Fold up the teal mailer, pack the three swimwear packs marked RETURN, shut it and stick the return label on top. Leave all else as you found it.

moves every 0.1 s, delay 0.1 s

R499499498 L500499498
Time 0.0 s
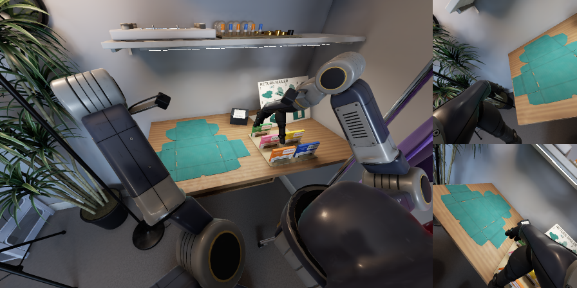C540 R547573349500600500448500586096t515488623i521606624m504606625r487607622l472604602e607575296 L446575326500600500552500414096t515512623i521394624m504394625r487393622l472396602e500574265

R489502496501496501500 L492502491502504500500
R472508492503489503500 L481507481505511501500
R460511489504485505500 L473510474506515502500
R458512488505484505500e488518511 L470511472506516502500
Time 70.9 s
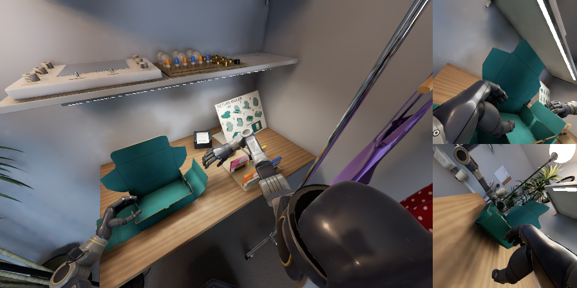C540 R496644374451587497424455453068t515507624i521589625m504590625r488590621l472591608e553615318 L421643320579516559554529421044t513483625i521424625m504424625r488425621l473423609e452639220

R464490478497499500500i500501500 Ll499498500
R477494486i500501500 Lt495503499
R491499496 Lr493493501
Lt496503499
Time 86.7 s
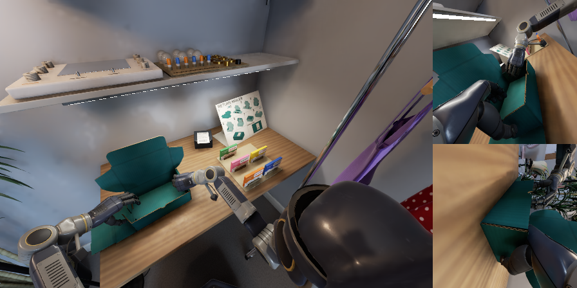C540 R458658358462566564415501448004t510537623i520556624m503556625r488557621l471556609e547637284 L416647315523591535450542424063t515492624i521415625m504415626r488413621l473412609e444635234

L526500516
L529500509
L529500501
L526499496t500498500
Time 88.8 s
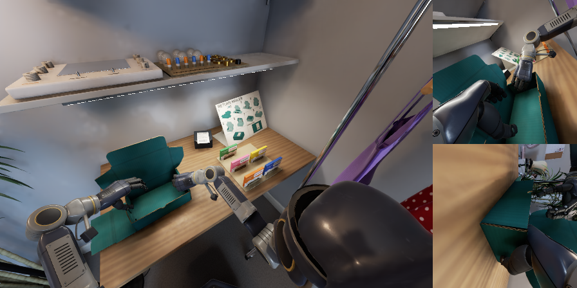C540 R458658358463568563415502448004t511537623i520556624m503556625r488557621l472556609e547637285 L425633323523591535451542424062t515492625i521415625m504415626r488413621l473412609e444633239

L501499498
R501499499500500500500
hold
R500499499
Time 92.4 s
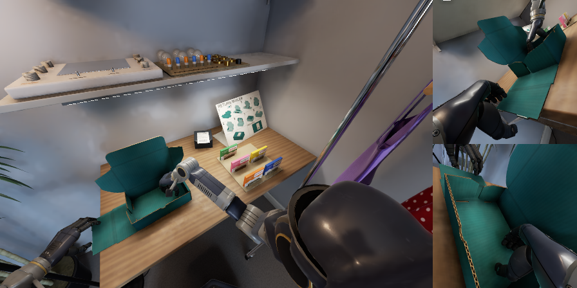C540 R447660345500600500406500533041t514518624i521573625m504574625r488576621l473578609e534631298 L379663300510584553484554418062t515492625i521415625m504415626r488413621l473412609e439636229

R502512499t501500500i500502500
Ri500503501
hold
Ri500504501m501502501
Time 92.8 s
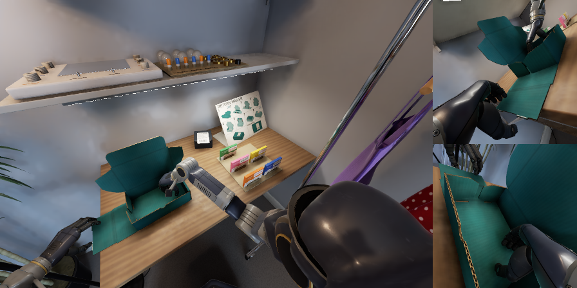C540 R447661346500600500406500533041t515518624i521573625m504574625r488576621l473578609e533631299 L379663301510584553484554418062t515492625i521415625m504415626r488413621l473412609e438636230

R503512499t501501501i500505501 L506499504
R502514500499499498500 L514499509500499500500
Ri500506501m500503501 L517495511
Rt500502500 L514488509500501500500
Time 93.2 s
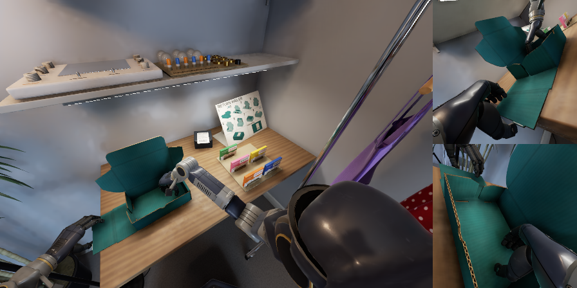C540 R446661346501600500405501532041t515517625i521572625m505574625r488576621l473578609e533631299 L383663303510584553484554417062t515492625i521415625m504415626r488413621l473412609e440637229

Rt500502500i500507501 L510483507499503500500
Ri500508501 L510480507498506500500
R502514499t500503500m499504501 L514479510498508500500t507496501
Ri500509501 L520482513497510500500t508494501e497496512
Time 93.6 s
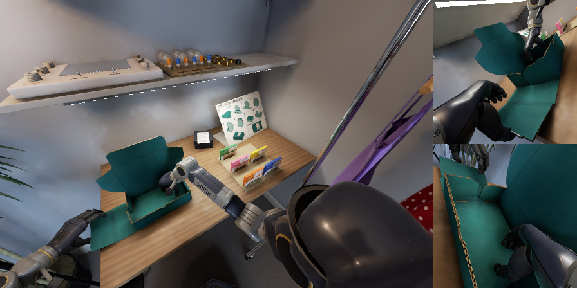C540 R447661346501600500405501532041t515517625i521572625m504574625r488576621l473578609e533631300 L386656305511585552480553418066t509496624i521415625m504415626r488413621l473412609e441637230

Ri500510502m499505502 L524483515497511500500t509493501
L525482516497511500500t510492501
Rt500504500i500511502 L524480516497510500500t508494501
L521477515498508501500t504496500
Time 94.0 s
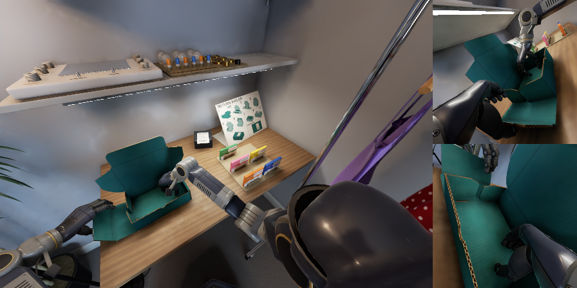C540 R446660346500600500405500532041t515518625i521572625m504574625r488576621l473578609e533631299 L396646311519587545465549420062t517492625i521415625m504415626r488413621l473412609e438635235

Ri500512501 L522478515498507500500
L524481516498506500500t503495500
Ri500512501 L525485518499505500500
Ri500513501m500505502 L527489519499505500500t502497500
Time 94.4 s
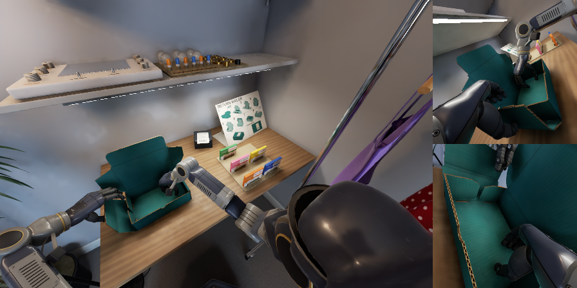C540 R446660346500600500405500532041t515518625i521573625m504575625r488576621l473578609e533631299 L406637317522589540457546423061t517490624i521415625m504415626r488413621l473412609e438633239

L528494520499504500500t501498500
Ri500514501 L527498521499503501500t500499500
L526503520498502501500t500501500
Rm500505501 L525507519498500501500t499501500
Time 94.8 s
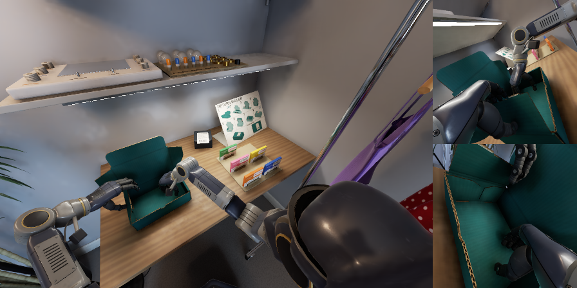C540 R446660346500600500405500532041t515518625i521574626m504575625r488576621l473578609e533631299 L417635325523590537451544424061t517490624i521415625m504415626r488413621l473412609e440632241

Ri500513500 L520509515498500500500t500497500
Ri500513500 L511507509
Rm500504501 Lt503494501
L499503501t502496501
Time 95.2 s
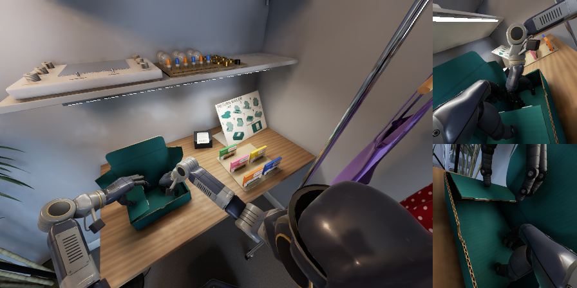C540 R446660346500600500405500532044t516519625i521578625m504576625r488576621l473578609e533631299 L424636329522591535451541423063t515492624i521415625m504415626r488413621l473412609e442632242

Rt499503499
Ri500507500 Lt501498500
Ri500507501m499503502
Rt500505500i500501501m500501501 L494495497500498500500t501503500i500497500m500496500r500497500l499497499
Rt500510499i500496500m500498500 L485483488500496501500t500504500
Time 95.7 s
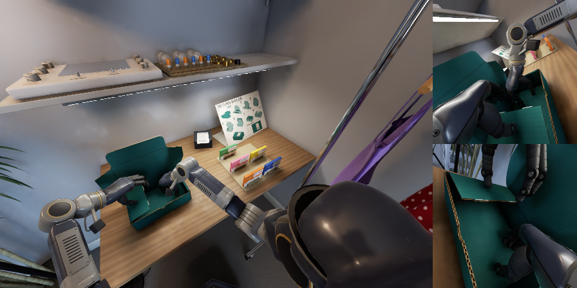C540 R446661346500600500405500532044t515518624i521579625m504576625r488576621l473578609e533631299 L424637329522591535451541423060t516489625i521415625m504415626r488413621l473412609e442632242

Rt501516497i500493499m500497499 L475478482498494501500t500506500i500497500r500498500
Rt500515497i500494499 L467483481496492502500t500505500l500499500
Rt500513498 L464492481495492502500t501504499
Rt500500501 L463499481494492502500t500502500e490496505
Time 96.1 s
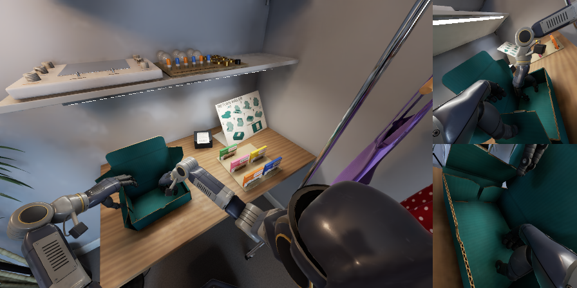C540 R446661346499600500405499532031t516528622i521575624m504572624r488576621l473578609e533631299 L414629322517592534457538418069t515495625i521412625m504411626r488411621l472409608e439631242

Rt499487503i500501502m500505502e503500501 L465502478494492503500t499500500
Rt499484503 L468503473495493502500t499499500
Rt499482503m499506502 L469503469497494501500
Rt499482502 L469503466497495501500t500499500
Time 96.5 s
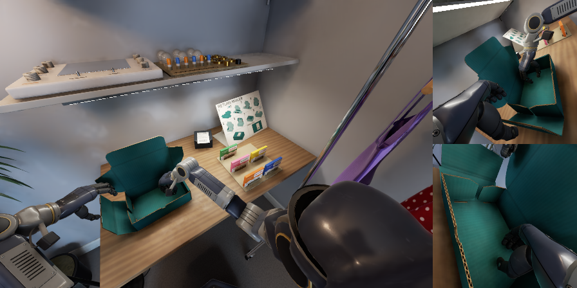C540 R446661346499600500405499532030t516528623i521574625m504573625r488576621l473578609e534631299 L399629312511595528466530411070t515496624i521411625m504411626r488411622l472409608e435630243

Rt499482501i499502501m499505501 L470506466497496501500
Rt499482501 L472511469498496501500
Rt499484501 L478522476500499500500
Rm500503501 L486536488503504499500
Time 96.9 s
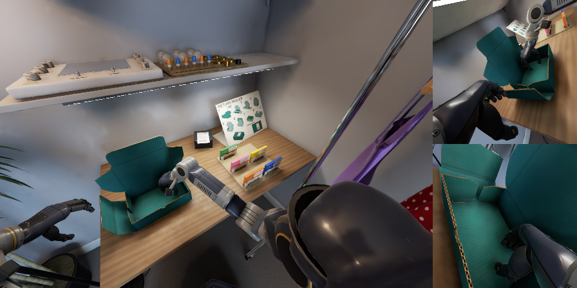C540 R446660346499600500405499532042t515518624i521574625m503576625r488576621l473578609e534630300 L386632297508596526472527408069t515495624i521411625m504411626r488411622l472409608e431631239

L496535500505508500500
Rt500492501i500502501 L506518509507511501500
Rt500494501m501502501 L513503514509513501500
R505515498t500495500m501501501 L515498516510514502500
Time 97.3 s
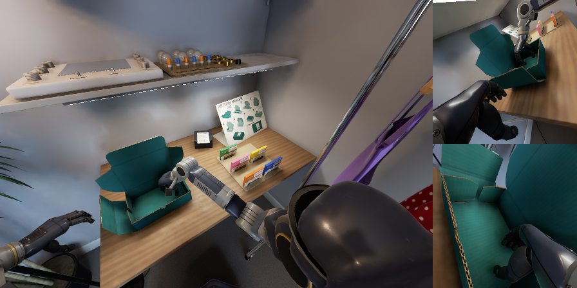C540 R446660346499600500405500532047t515514625i521574626m504576625r488576621l473578609e534630300 L383644296511594532463534414069t515495624i521411625m504411626r488411622l472409608e431632236

Rt500497500i500503500 L515497517509515502500
L515496518508515502500
Rt499499500m500500501 L515495518507515502500
L516494518507515502500
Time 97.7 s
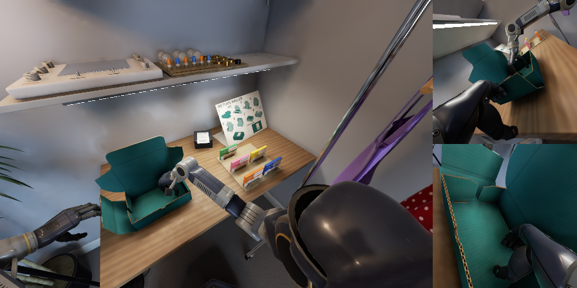C540 R446660346500600500405500532047t515514625i521575626m504577625r488576621l473578609e534630300 L389643303517589541444543429069t515495624i521411625m504411626r488411622l472409608e429631239

Rt499501500m500499501 L513495514505512501500
Rt499502500i499504501 L506498507
Rt499503500
Rm500498501 L501500501500500500500
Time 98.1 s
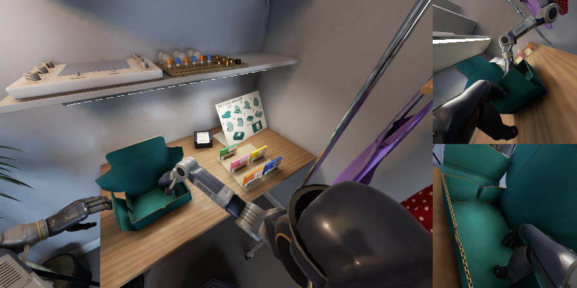C540 R446660346500600500405500532047t515514625i521575625m504577625r488576621l473578609e534630300 L394641309523587545433547443069t515495624i521412625m504411626r488411621l472409608e427628242

Rt499504500
Rt499505500
Rt499506500m500497500
Rt499507500i500504500 L500501501
Rm500496500
Rt499508499 Li501499500
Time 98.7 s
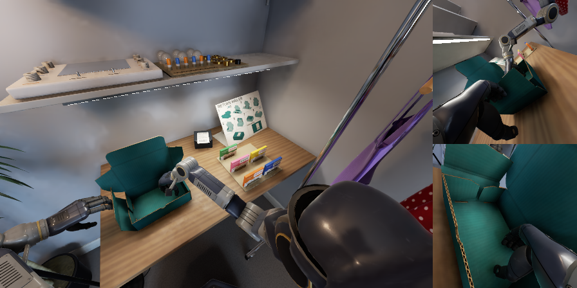C540 R446660346499600500405499532047t515514625i521575626m504577626r488576621l473578609e534630300 L394641309523586545433547443069t515495624i521412625m504411626r488411622l472409608e427628242

Ri500503500m501495500
Rt499509499m501494500
Rt499510499 L503500503t500496500i500504500m500504500r500504500l500506501
Rm500494500 L515498512500501500500t500495500i500505500m500505500r500505500l500507501
Rt499511499m500494500 L527497521500503500500i500505500m500505500r500505500l500506500
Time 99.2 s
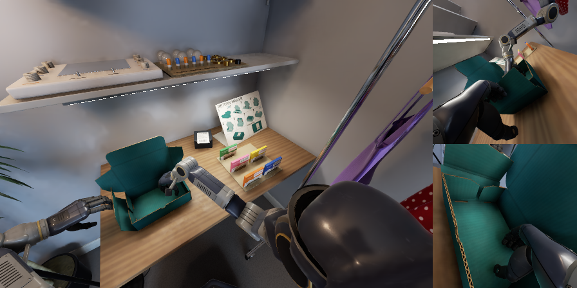C540 R446660346500600500405500532046t515515625i521576625m504577625r488576621l473578609e534630300 L395641310523586545433547443068t515494624i521413625m504412626r488412622l472411609e427628242

Rt499511499 L530499525502505501500t500496500i500505500m500505500r500505500l500504500e513501508
Rt499511499m500495500 L529504525504506503500t500496500i500505500m500505500r500505500l500505500
Ri500501501 L526511523504503505500t500496500i500505500m500505500r500505500l500505500
L523516520503500508500t500496500i500505500m500505500r500505500l500505500
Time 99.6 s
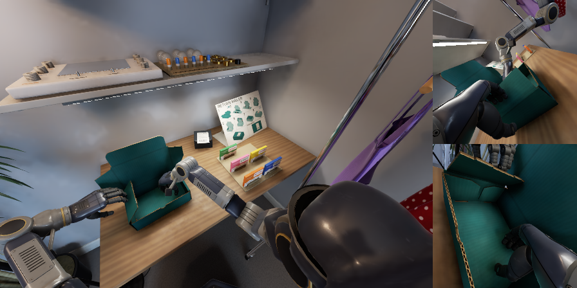C540 R446660346500600500405500532043t515518624i521577625m504574625r488576621l473578609e534630300 L405640318524586545429548448056t515490624i521420625m504418626r488418622l472418609e432629244

Rt500509499m500499501 L516516514500499512500t500496500i500505500m500505500r500505500l500505500
Rm500501501 L508514508496498516500t500496500m500506500r500505500l500505500
Ri499500500 L502513504495498519500t500496500i500504500m500506500r500505500l500505500
Rt500507499m499502500 L500512503495498519500t500495500i500499500m500506500r500505500l500505500
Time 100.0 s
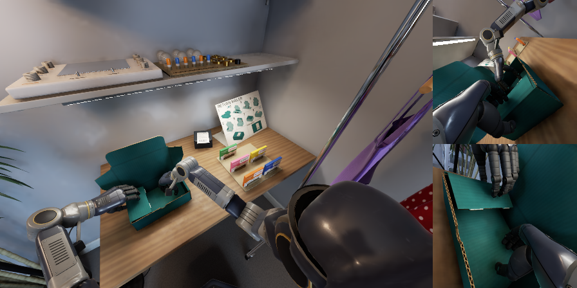C540 R446660346500600500405500532039t514520624i521577626m504571625r488576621l473578609e534630300 L413646325512588546422538449045t515485624i521426625m504424626r488424622l472424609e437631242

Rt501506499i500499500m499503500 L500513502494498519500t500501500i500498500m500506500r500505500l500505500
Rt501505499m499504500 L500514502494499519500m500506500r500505500l500505500
Rt501504500i500498501 L499514502495500519500t500495499i500503500m500502499r500504500l500502500
Rm500504501 L498512501495500518500t500490499i500504500
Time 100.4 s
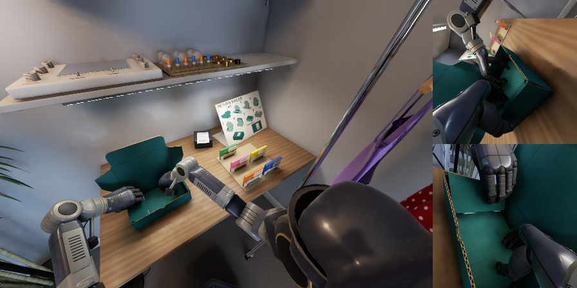C540 R446660346500600500405500532039t514521624i521577625m504572625r488576621l473578609e533630300 L412651326485591539417510445039t515482625i521426625m504431626r488430622l472431609e440633239

Rt501504500i499497501 L498510501496500516500
Rt501503500m501501500 L497508501499500513500t500494500i500504500m500502500r500502500l500501500
L496504500505501504500t500495499i500505499m500503500r500502500l500502500
Rt501503500i499498500 L495499499511501495500t500495499i500506499m500504500r500503500
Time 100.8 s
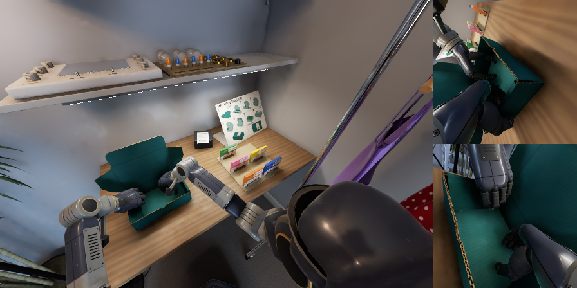C540 R446660346499600500405499532040t514520624i521576626m504576625r488576621l473578609e533630300 L411656326460585534418484445029t515474624i521428625m504433625r488434622l472432609e442635236

Rt501502500 L493497498514500491500t500493499i500507499m500504500r500503500l500503500
Rt502502500i500497500m500499500 L493496498515500490500t500493499i499507499m500504499
L493496498514500491500t500493499i499508499m500506499r500502500l500502500
Rt502502500i500498500 L493496499513499493500t500493498i500508498m500507498r500503500l500502500
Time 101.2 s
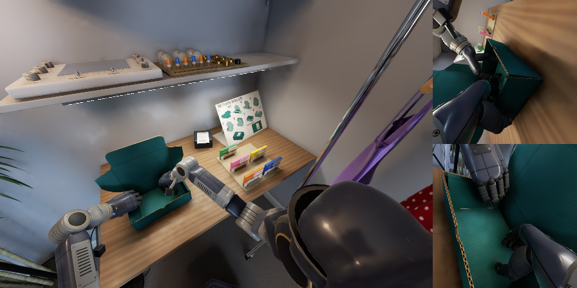C540 R446660346499600500405499532041t514520624i521575626m504576625r488576621l473578609e534630300 L409655326469581550417502445021t516469623i521432625m504435625r488437622l472436609e443637231

L493496500512498496500t500492498i500509498m500508497l500503500
Rt502501500i499497499 L494497500509498499500t499491497i500509498m500509497r500503499
L495498501507498503500t499490497i499509498r500504499
L495499502505498506500t499489497i499510498m501510497l500501500
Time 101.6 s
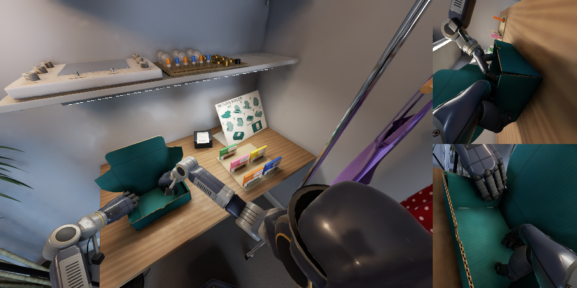C540 R446660346499600500405500532040t515520624i521576625m504575625r488576621l473578609e533630300 L408654326474574561417516446017t516467623i521434625m504436626r488438622l473438609e445638226

Rt501500500 Lt499488496i499510497m501510496
Lt499487496i500511497r500504498
Rt501499501 Lt499486496
Rt501499501 Lt499485495i499511497m500510496
Rt500498501i500497501m499501501 L495499500501499501500t499484494i499512496m500511495
L496503501501499505500t499483494i499513496
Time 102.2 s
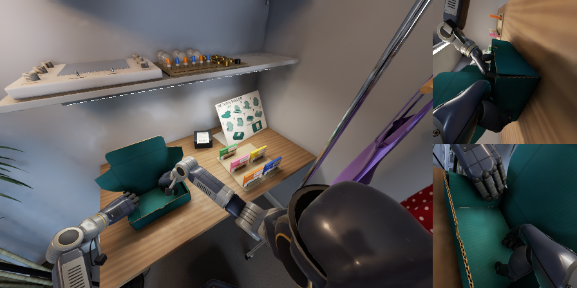C540 R446660346500600500405500532039t516521624i521575625m504575625r488576621l473578609e533630300 L408654326470571564417514446016t516467623i521435625m504437626r487439621l473439609e446638225

Rt500497501 L497506501500498510500t499482493
L498509500499498512500t499483494r501503499
Rt500496501 L497512500499499511500
L496514501498499507500t499484494i500512497r501501500
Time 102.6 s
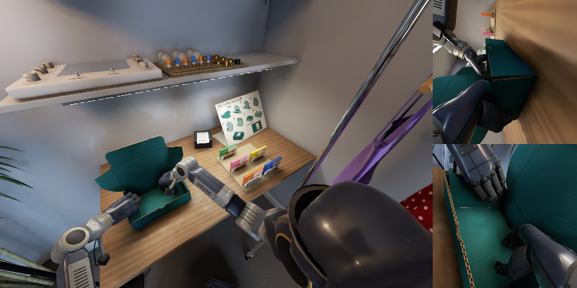C540 R446660347499600500405499532039t515521624i521575626m504575625r488576621l473578609e533630300 L408655326462567564417506445016t516467623i521435625m504438625r487441621l473439609e447639222

Rt500494500 L496516500t501482493i500511497m501507497r500501500
L495518500
Rt500493500i500497499m501500500 L495520500
L495523500t502482494m501507498r500501500
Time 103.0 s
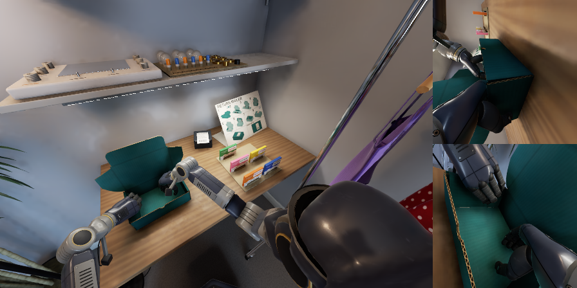C540 R445660347499600500405499533040t515521624i521575626m503575625r488576621l473578609e533630301 L408655327456563564417499445016t515467623i520435625m504438625r488442621l473439609e447639221

Rt500493501 L495525500
L495527500
Rt500492502i500496500 L494528500
Rm500499501 L494526500
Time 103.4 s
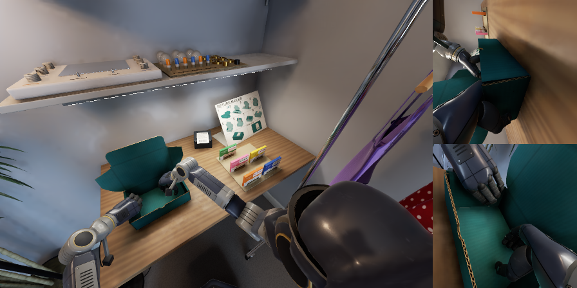C540 R445660347499600501406499533040t515521624i521576625m504576625r488576621l473578609e533630301 L408656327456562565417499444017t513468623i519434625m504437625r488441621l473439609e447639221

Rt500490501i501496500 L494526500
Rt500489501m500498500
Rt500488501
Rt500488501m500498500
Rt500487501i500501500
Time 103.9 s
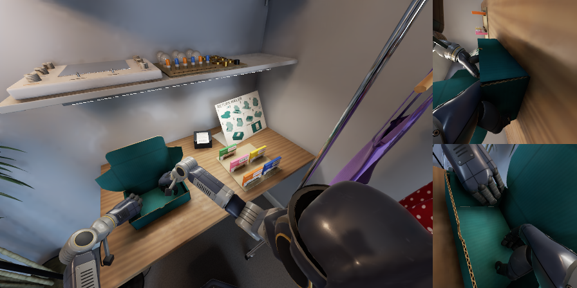C540 R445660347500600501405500533038t515522624i521572625m504576625r488576621l473578609e532630301 L408657328456562565417500444018t512468623i519434625m504437625r488441621l473439609e447639221

L494525500496500499500t505478492i501514496m501509497r500502499
Rt500486501m500498500 L494521499498500497500t506476491i501515496m501510497r500503499
Ri500502500 L494516499499500496500t506475491i501516496
Rt500485501 L493512499500500495500
Ri500503501m500498501 L493507499501500494500
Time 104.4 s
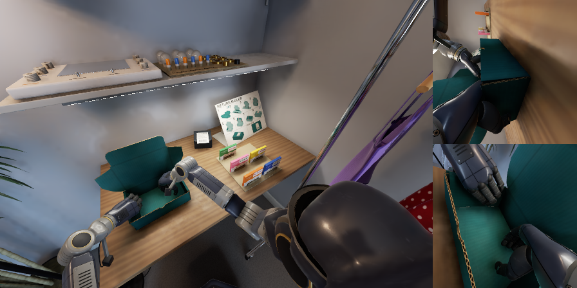C540 R445660347500600500405500533038t515521624i521572625m504575625r488576621l473578609e532630301 L408657327459563566417504445018t512468623i520434625m504437626r487441621l473439609e447639221

Rt500485501i500504501 L494503499502500494500
L494499500503500495500
Rt499485500i500505501 L494494500503500494500
Ri500506501 L494491500503499494500
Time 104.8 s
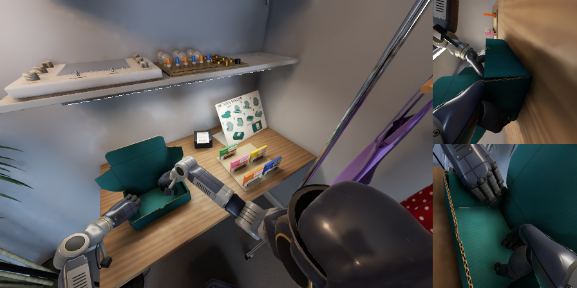C540 R446660346500600500405500532039t515519625i521572625m504573625r488576621l473578609e533630300 L408656326464564568417512445017t513467623i521434626m505436626r487439622l473439609e448639220

Rm500501501 L495491500
Ri500507501 L497492500503499499500t503476490i499515495m500513495r501506498l500503500
Rt500495500i499508501m500502501
Rt500498500i499509501 L497494500502499499500
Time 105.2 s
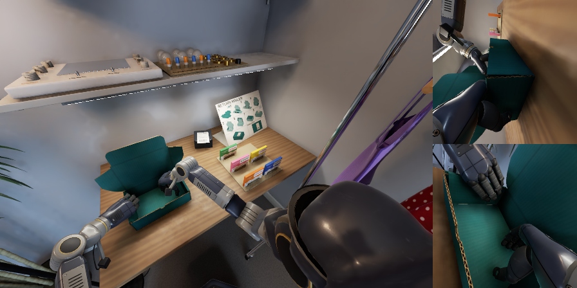C540 R446660346500600500405500532048t515510625i521572625m504573625r488576621l473578609e534630300 L408655326467564569417516446011t515465623i521439625m505439626r487439622l472439609e448639220

Rt500499500m500503501 Lt501475490r501506498l501504499
Rt500501501i499509501
Rt500502501i499509501
Rt500503501i500509501 L498496501499499503500t500478491i499509497m500510496l502504499
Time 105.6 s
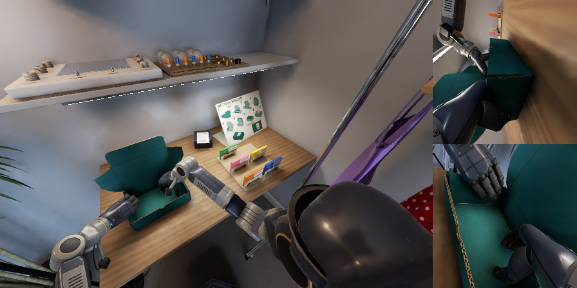C540 R446660346500600500405500532048t515511625i521573625m504574625r488576621l473578609e534630300 L408655326467564569417516446010t515464623i521440624m505440626r488440622l472440610e448639220

Rt500504500i500509501 L499500502496499507500t500479491r500506498
Rt500504500 L499504502495499509500t499480492l502503499
Rt500505499 L499507502494499509500m500509497
Rt500506499 L499509501496499506500i500509497l501500500
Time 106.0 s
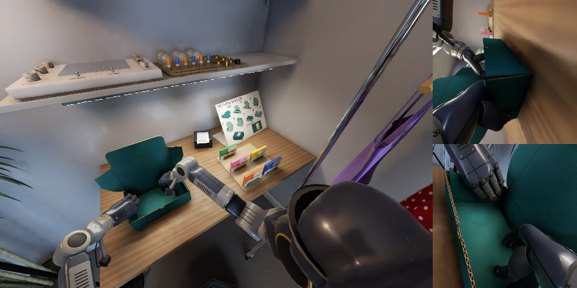C540 R446660347500600500405500532048t515513625i521575626m504576625r488576621l473578609e533630300 L407656326459564565417503445009t515464623i520440625m505441626r488442621l474443609e447639221

Rt500506499 L498512501498500502500t498481492m500508497r500503499l499499500
Rt500507499m499499500 L498514501
Rt501508499 L498516501i500508498
Ri500506500 L498518501t503481493i500510497r500501500
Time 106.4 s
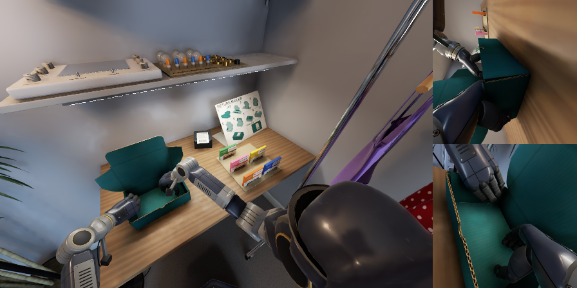C540 R446660347499600500405499532046t514516624i520577626m504577625r488576621l473578609e533631300 L407656327456563564417499445009t514465623i520440624m504441625r488443621l473442609e447639221

Rt501507500m500498500 L497521501
Ri501505500m500497500 L497524501498500500500
L497527501
Ri501503500m500496500
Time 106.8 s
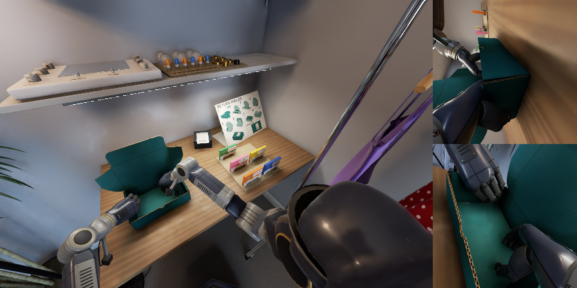C540 R446660347500600500405500532044t515519624i521578625m503578625r488576621l473578609e532631301 L407657327456563564417499444010t513465623i520440625m504441625r487443621l473442609e446639222

Ri501501500m501495500 L497527501
Rt501504500i501500501
Rm501495501
Rt501504500i500499501
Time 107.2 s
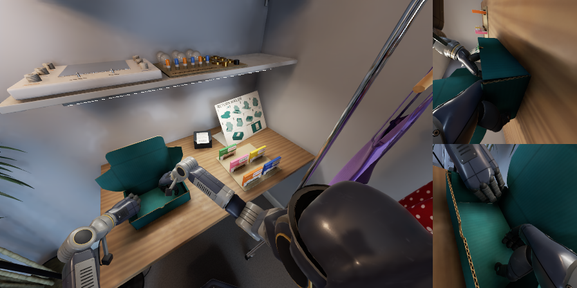C540 R446660347500600500405500533043t515519624i521579625m504576625r488576621l473578609e532630301 L407657327456564563417499444010t512465623i520440625m504441625r487442621l473442609e446639223

hold
Rt501504500i500498500m500498500 Lt505479492i500511496m500508497r500502499
Rm500499500 L497528501t506475490i500513495m501510496r501503499
Ri500497500 L497529501
L497530501t506474489
Ri500496500m499500500 Li500513495
hold
Ri500495500
Ri500494500m500501500
hold
Ri500493500m500502500
Ri500493499 L497526500501501499500
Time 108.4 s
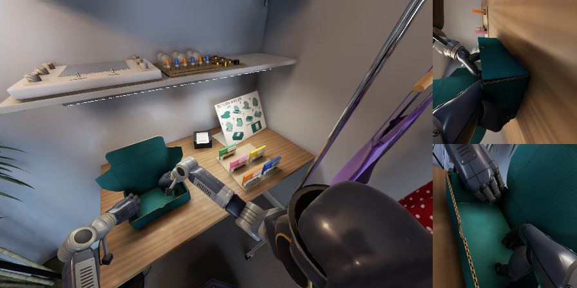C540 R445660348499600500405499533042t515519625i521578626m504574625r488576621l473578609e532630302 L406657328456564563417499444009t512465623i520440624m504441625r488443621l473442609e446639223

Ri500492499 L497520500502501497500
Rt502504500 L496515500503501496500
Ri500492499 L496510500504502496500
Rm501500500 L496506500505502495500
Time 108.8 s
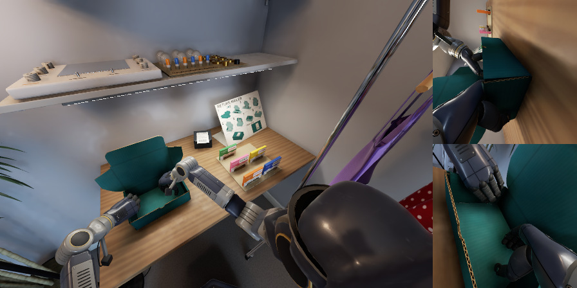C540 R446660347500600500405500533043t515517625i521576625m504575625r488576621l473578609e532630301 L407657327459565564418505443009t512465623i521441624m505441626r488442622l473442609e447639222

L496501500505501494500
Rt501506499 L496496500505502494500
Ri499493499m500501500 L496491500506502494500
L497491500i499510497r500505498
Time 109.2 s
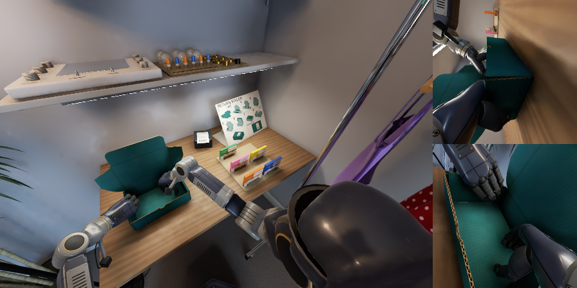C540 R446660346500600500405500532043t516516625i522575625m504574625r488576621l473578609e533630300 L408656326463565566418511444007t513464623i521443624m505442626r488441622l473441609e447639220

Rt500509499m500502501 L498492501505501498500t503476490i500506498m500507497l498504499
Ri499495500m500503501
Rt500510499
Rt500510499i499496500 Lt503477490i499505498
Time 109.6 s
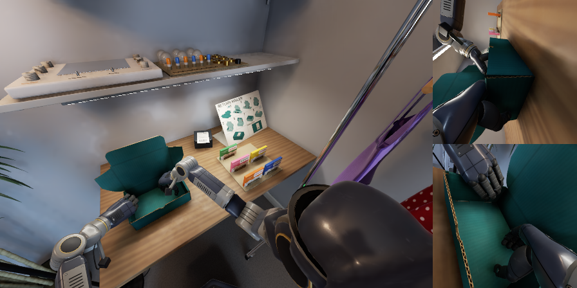C540 R446660346500600500405500532043t515516624i521574625m504574625r488576621l473578609e534630300 L408655326466565568418515445005t514464623i521445623m505443625r488441622l474439609e448639220

Rt501510499 L498496501500500503500t502478491i499504498m499506497
Rt501510499m499503501 L499500501497500507500t502479492
Ri500496500 L500503501496500509500t501481492m500506497
L500506502496499509500t501482493
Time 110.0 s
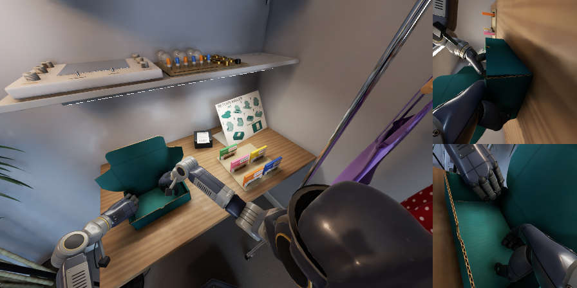C540 R446660346500600500405500532041t515519624i521574625m504575625r488576621l473578609e534630300 L408656326463565566417509445005t514463623i521444624m504443626r488441622l474440609e447639221

Ri500497501 L500508502497499507500t501483493
L500510501
Rt501505500m500502501 L500512501
Rt500498501 L499514501t501484493l500500501
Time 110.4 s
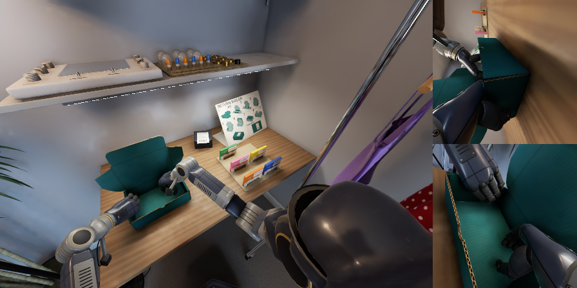C540 R446660347499600500405499532034t516526623i521573626m503576625r488576621l473578609e533631300 L407656326456564563417498444005t513463623i521443624m504443625r488443621l472443608e447639221

Rt499494501i500498500 L499517501t504483493i500507498r500502499
Rt499492501 L499520501
Rt499490501i500498500 L499523501l500502500
Rt499489501i500499500m501501501 L499525501
